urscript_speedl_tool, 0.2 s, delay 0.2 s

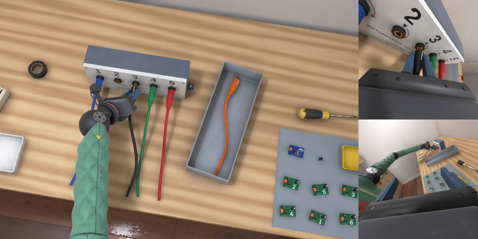R 811 942 121, -98 11 18, 21 30 93, 110. L -119 1200 520, 47 52 71, 81 -56 -13, 21. Camera 1280, 2 94 34, 100 -2 0

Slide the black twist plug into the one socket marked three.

speedl(in_tool([0.000, 0.000, 0.001, 0.00, 0.00, 0.00]), a=5) # right
rq_move(0) # right
speedl(in_tool([0.003, 0.001, 0.004, 0.00, 0.00, 0.00]), a=5) # left
rq_move(232) # left
